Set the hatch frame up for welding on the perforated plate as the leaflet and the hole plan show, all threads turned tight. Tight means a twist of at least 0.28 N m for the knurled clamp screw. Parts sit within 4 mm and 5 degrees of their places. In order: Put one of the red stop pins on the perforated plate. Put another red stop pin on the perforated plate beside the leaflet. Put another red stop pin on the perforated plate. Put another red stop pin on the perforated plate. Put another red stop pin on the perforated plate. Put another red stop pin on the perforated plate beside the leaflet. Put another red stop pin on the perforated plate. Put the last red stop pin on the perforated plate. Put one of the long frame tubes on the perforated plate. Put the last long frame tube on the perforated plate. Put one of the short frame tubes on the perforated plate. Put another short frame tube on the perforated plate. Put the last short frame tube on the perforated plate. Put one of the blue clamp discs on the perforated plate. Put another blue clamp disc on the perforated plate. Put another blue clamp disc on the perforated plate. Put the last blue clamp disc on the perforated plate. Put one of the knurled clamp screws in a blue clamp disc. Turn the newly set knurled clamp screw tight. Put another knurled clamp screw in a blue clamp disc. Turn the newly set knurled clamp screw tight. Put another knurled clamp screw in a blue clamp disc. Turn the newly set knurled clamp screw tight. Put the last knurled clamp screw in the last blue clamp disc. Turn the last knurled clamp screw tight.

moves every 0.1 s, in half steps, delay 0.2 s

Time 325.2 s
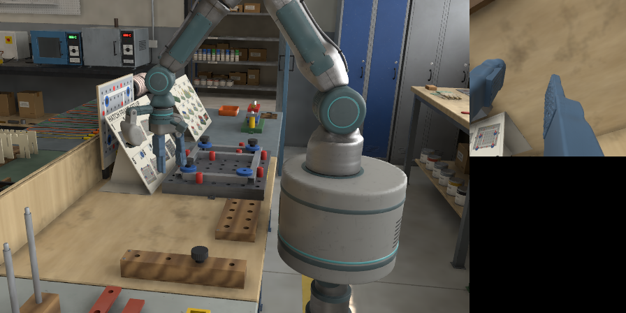C518 R449609544500600501431501427051e513475548

R557498373497410499500
R564498375497410499500
R569498379498412498500
R574500380498416498500
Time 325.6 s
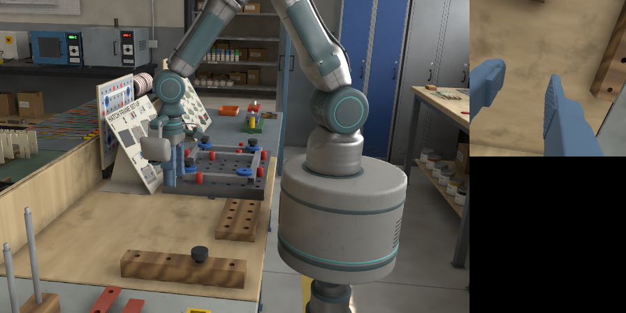C518 R460609515499600501495501400051e520472533

R575500381498420498500
R573506382498426500500
R569516388496432499500
R562538402497440498500
